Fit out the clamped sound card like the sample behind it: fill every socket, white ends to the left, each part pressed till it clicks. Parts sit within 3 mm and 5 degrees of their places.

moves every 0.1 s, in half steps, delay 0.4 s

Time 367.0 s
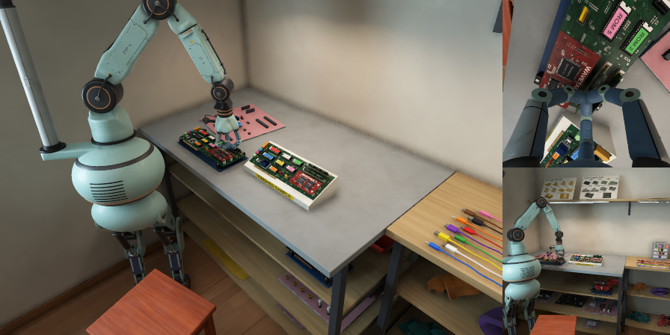C534 R468689568501600500577500564000t500492632i507504632m494503633e423552575

R494508505
R494508505
hold
R496506502
Rm504499498
hold
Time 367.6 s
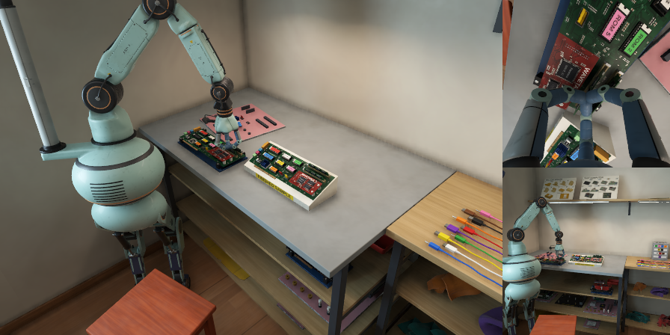C534 R468689569501600500577499564000t500492632i507504632m494503633e423552575

hold
Rt500501499i497498498
hold
hold
R499506502
hold
hold
hold
Rm503499498
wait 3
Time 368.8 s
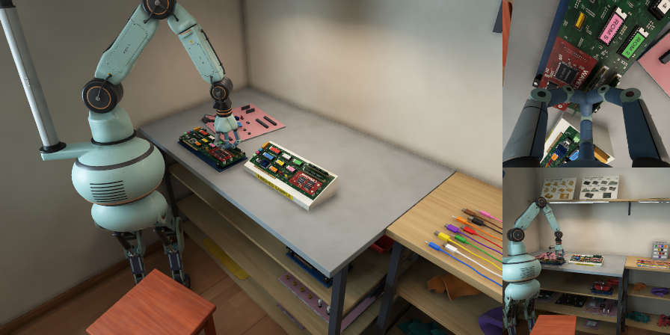C534 R467689570501600500577500564000t500492632i507504632m495503632e423551575

hold
hold
R498500499
R501496498
R503494500m503499498
R504492501
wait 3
R504500501501500498500t500501500i499498499m502500499
R509500502502500497500t500496500i503501499m497503499
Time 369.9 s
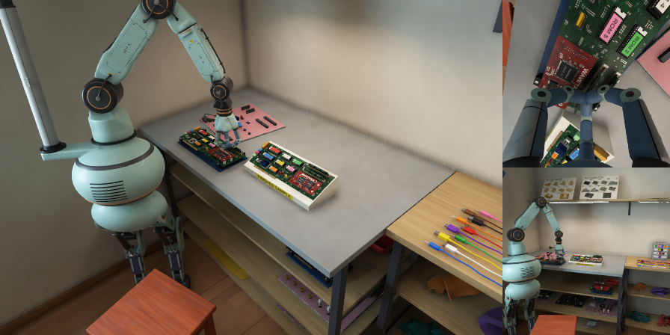C534 R468688569500600500577500564000t500492632i507504632m494504632e422551575

R507500500504500495500t500492500i507504500m492506500
R503500500504500495500t500491500i508505500m491506500
Rt500495501i505503501m493504501
Rm497501501
hold
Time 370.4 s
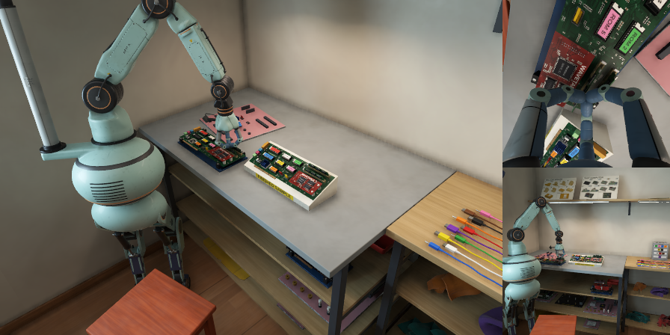C534 R469688570502600501577498564003t500489632i509504632m493505632e422551575

Rm500499500
R500502500t500501500
R500506500
R500510500501500498500
R500512500i499500501m501499500
R500512500
R500510500i499500500
